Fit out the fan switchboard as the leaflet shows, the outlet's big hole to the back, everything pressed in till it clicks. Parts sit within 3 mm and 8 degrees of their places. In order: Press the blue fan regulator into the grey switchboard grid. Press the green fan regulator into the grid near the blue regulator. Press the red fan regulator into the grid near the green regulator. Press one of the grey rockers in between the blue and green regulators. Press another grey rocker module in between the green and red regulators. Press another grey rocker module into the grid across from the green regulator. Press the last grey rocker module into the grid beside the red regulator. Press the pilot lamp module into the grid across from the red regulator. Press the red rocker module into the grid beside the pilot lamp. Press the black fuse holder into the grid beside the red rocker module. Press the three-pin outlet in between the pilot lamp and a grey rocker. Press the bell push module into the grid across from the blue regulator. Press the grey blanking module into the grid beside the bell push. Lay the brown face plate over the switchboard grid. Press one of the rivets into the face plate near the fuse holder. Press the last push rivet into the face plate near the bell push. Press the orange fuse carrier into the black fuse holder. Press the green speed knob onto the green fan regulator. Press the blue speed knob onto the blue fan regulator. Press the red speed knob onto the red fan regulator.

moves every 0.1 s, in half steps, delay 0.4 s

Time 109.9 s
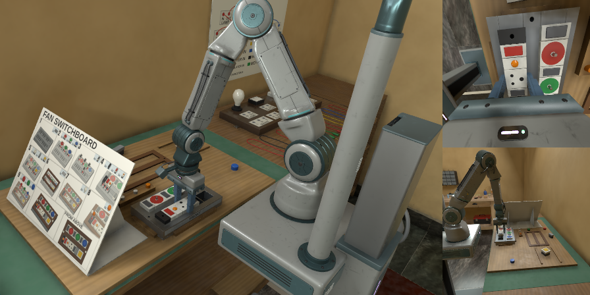C528 R493675471499600500424499566044e528538490

hold
R502496500500500500513
hold
hold
hold
R500488502
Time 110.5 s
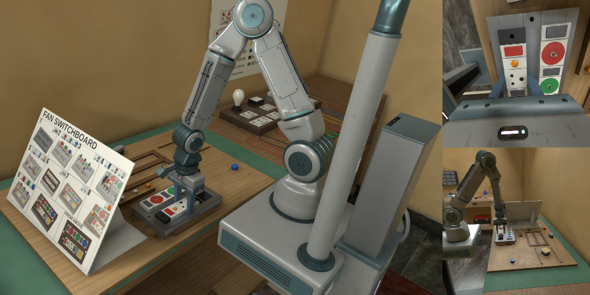C528 R493675471499600500424499566045e528538490

R500464504
R496452524498498500500
R493454558498494500500
R490464588500492500504
R488476600500490500500e547506555
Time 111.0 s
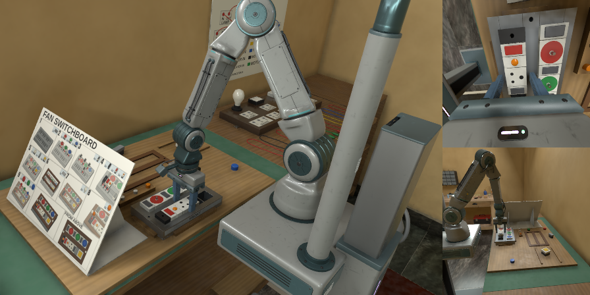C528 R494672471500600500425499566057e530537491

R488484604500488500500e539514561
R488488608500488500500
R488490608500486500500
R488494608500486500500
R488498608502486500500
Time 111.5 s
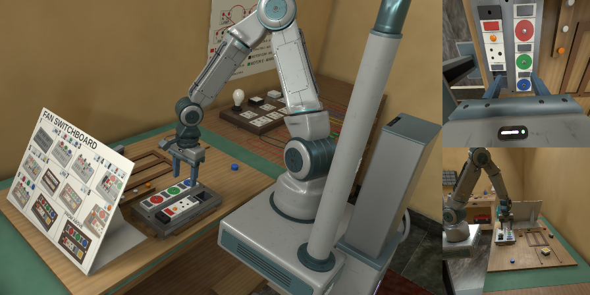C528 R491662491500600500420500560061e544534500

R488498608502484502500
R488500606502484502500
R490502608502486500500
R490504608500486500500
R488506608500486500500
